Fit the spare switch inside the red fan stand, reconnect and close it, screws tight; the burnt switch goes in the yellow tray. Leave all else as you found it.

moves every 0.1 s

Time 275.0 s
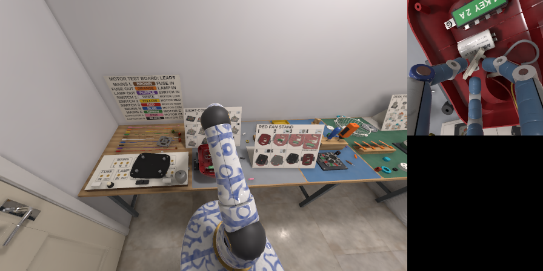C545 R523676382504596471439526575023t500480647i517510646m483510647e508567336 E485545

Rt500505500i496498500m505497500
hold
Rt500505500i496497500m505497500
Rt500505500i496497500m505497500
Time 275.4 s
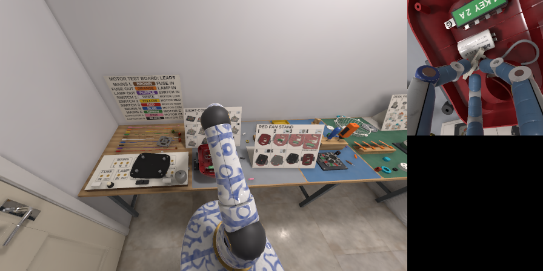C545 R523676383504596471439526575012t500486647i513507647m488507647e508567336 E485545

Rt500505500i496497500m505497500
Rt500503500i495498500m505497500
Rt500500499i495497499m500500499
Rt500499499i495497499
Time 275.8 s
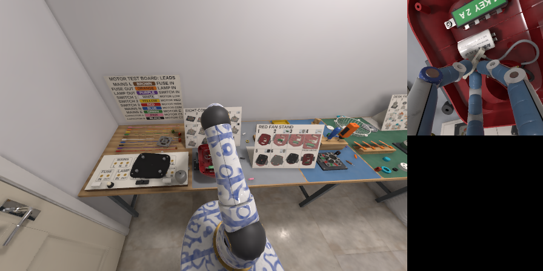C545 R523676383504596471439526575007t500487647i509506647m491506647e508567336 E485545

Ri495496499m499500499
Rt500505499i496497498m505496498
Rt500512494i489493492m514491492
Rt500518490i483489486m521487486
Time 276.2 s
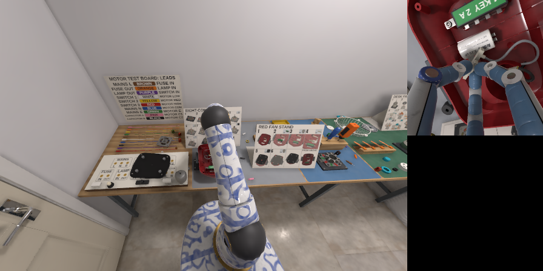C545 R523676382504596471439526575002t500488646i506504646m493504646e508567336 E485545

Rt500519489i480487484m521487484
Ri481488485m520487485
Rm520487484
hold
Ri482488486
Ri481488485
hold
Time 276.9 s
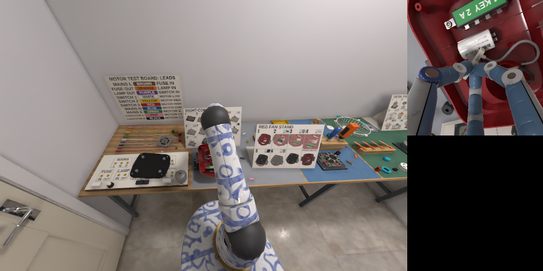C545 R523676382504596471439526575001t500488646i505504645m494504645e508567336 E485545

Rm520488485
R500500499
hold
hold
hold
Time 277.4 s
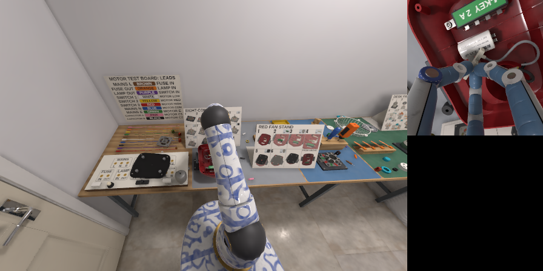C545 R523676382504596471439526575001t500488646i505504645m494504645e508566336 E485545

R500497500
R500495500
R499492499500501500500
R499490497501504500500
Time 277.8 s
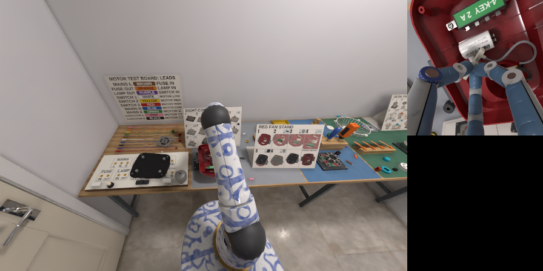C545 R522674382504596471440526576001t500488646i505504645m494504645e509565335 E485545

R497491493504508499500
R495495489506512499500
R493497487507515499500
R493499487508517499500
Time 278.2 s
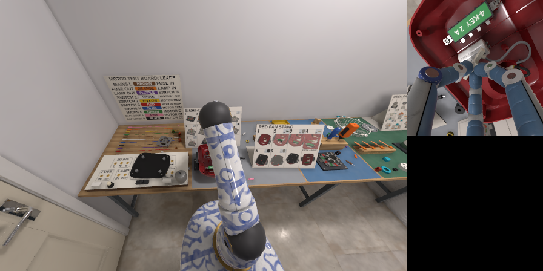C545 R520672378501598480456519588001t500488646i505504645m494504645e507559329 E485545

R493500486508517499500
R493500485508517499500
R492500485508517499500
R492500486508517499500
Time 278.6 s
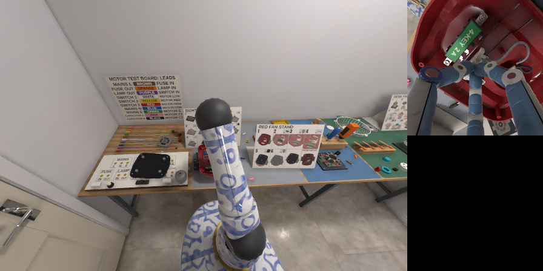C545 R517672372499600492481507598001t500488646i505504645m494504645e506552321 E485545

R494501488507515499500
R495503490506511499500
R497503495503506499500
R499503498501503499500
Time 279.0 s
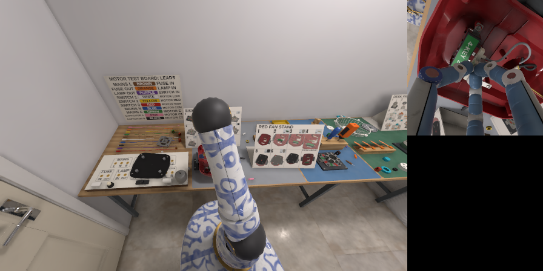C545 R515673369500600500495500600001t500488646i505504645m494504645e504548316 E485545

hold
hold
hold
R500501500
R500502500500501499500
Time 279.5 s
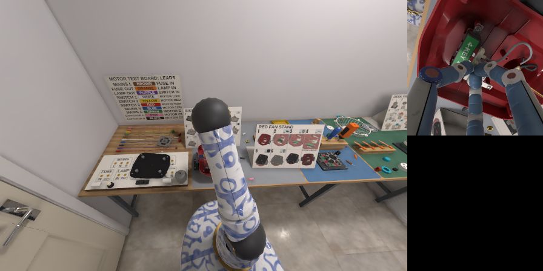C545 R515674369500600500496500600001t500488646i505504645m494504645e503549316 E485545

R501504500501502497500
R501505500501502497500
R500505500501501498500
R501505500
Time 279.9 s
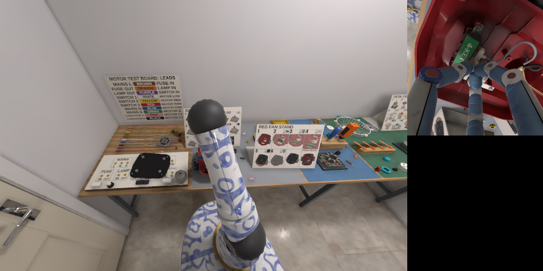C545 R515676369504600501498499600001t500488646i505504645m494504645e501550317 E485545

R500505500
R500504500
R500503500
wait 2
R500501500t500517491
Rt500513493i485491489m515490489
R500500500t500504498i495497497m506497497
Rt500499500i501500500m499500500
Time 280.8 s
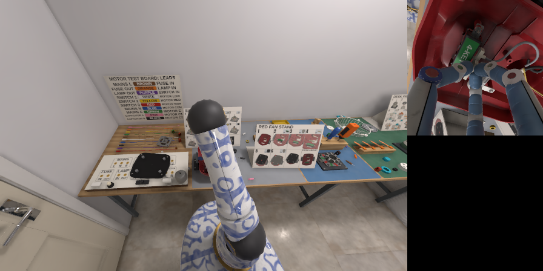C545 R515677369504600501498499600002t500488646i506504646m494505646e501550318 E485545

Rt500499500i501500500m499501500
Rt500498500i501501500m499501500
Rt500498500i502501500m498501500
Rt500498499
hold
Rt500499500i504502500m497501500
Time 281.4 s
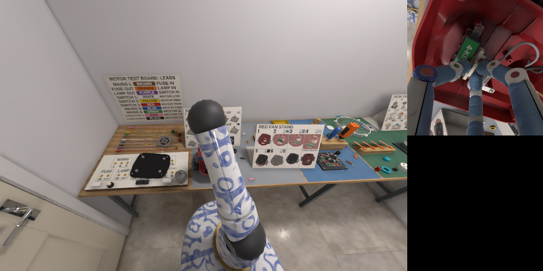C545 R515677369504600501498499600008t500484646i508506646m491506646e501551318 E485545

Rt500500501i504502500m496501500
Ri504502501
R500498500i503501501m497501501
R500497500
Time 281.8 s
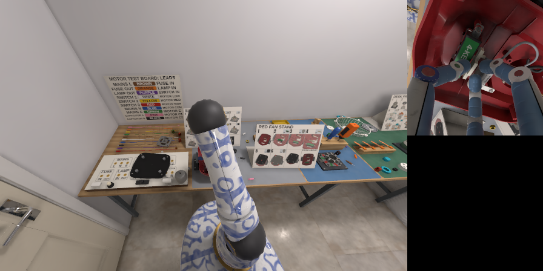C545 R515677369504600501498499600014t500484647i513508647m487508646e501550318 E485545

R501496500
R501496500
R500497500
hold
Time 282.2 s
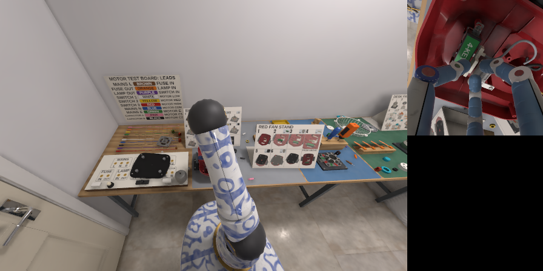C545 R516675369504600501498499600015t500484647i513508647m487508647e501550317 E485545

hold
Rt500503500i498498500m502498500
Rt500505500i496497500m504497500
Rt500505500m505497500
Rt500505500i495497500m505497500
